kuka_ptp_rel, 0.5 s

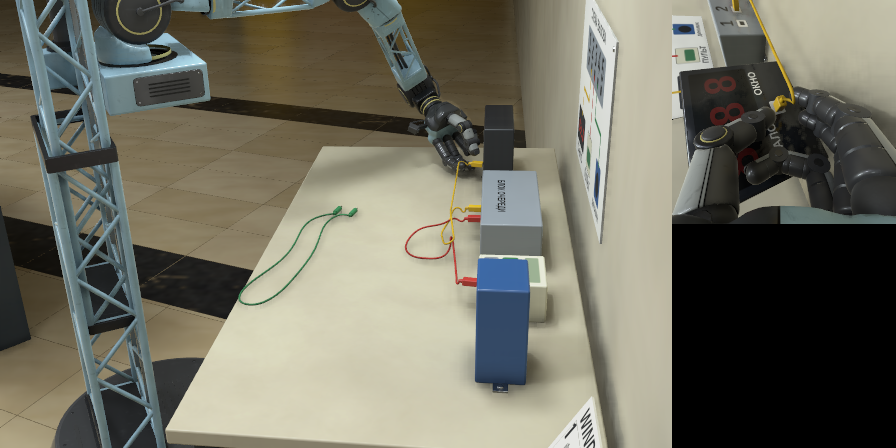R joints -4 86 24 63 -89 89 -26, 846 -23 837, 8 -90 -43, 7 44 -90, 28, tips 0 -23 176, 30 15 179, 0 29 178, -30 -25 119. Torso joints 654. Base. Camera -223 -1783 1579, 33 85 -41, 92 -39 -5

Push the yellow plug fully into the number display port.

PTP_REL {A1 10.79, A2 -9.81, A3 9.55, A4 15.91, A5 -1.33, A6 -17.97, A7 11.39}
GRIP(27.8)
SET_torso({t1 -2.6})
SET_base({forward 0.0, left 0.0, turn_left 0.05})
